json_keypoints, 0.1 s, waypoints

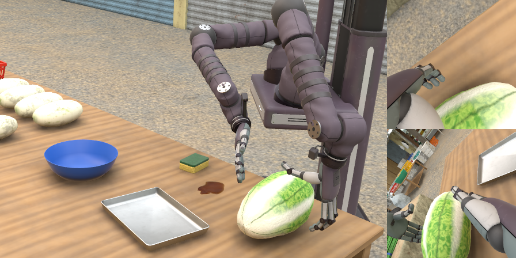R 193 449 169, -76 62 -19, 64 68 -36, 32, tips 61 118 83, 27 159 110, 4 171 116, -18 161 111, -40 133 100. L 154 652 130, 58 -54 -62, 45 -42 79, 114, tips 15 48 120, 21 -133 123, 4 -134 124, -13 -134 119, -31 -134 100. Camera 485 1985 803, -4 -94 -35, -100 2 5
{"right": {"points": [284.7, 374.6, 192.2, 176.8, 431.5, 178.3, 210.0, 466.4, 159.6], "thumb": [61.0, 118.2, 83.0], "index": [26.9, 159.1, 110.1], "middle": [3.7, 170.7, 116.4], "ring": [-18.3, 161.4, 111.0], "little": [-40.4, 133.3, 100.0]}, "left": {"points": [85.1, 716.2, 204.2, 184.6, 623.6, 182.9, 123.9, 680.2, 77.3], "thumb": [15.3, 48.1, 120.4], "index": [21.2, -133.4, 123.4], "middle": [3.9, -133.6, 123.7], "ring": [-12.6, -134.3, 119.0], "little": [-31.1, -133.8, 99.7]}}

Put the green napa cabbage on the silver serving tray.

{"right": {"points": [274.8, 384.8, 172.2, 166.5, 441.2, 158.6, 200.6, 477.0, 139.4], "thumb": [61.3, 118.1, 83.4], "index": [26.8, 159.3, 109.8], "middle": [3.8, 170.2, 116.8], "ring": [-18.5, 161.4, 110.9], "little": [-40.8, 135.7, 97.1]}, "left": {"points": [94.8, 696.1, 184.1, 194.2, 603.5, 162.9, 133.6, 659.9, 57.3], "thumb": [15.2, 48.2, 120.3], "index": [21.1, -133.4, 123.8], "middle": [3.9, -133.8, 123.6], "ring": [-12.6, -134.4, 118.9]}}
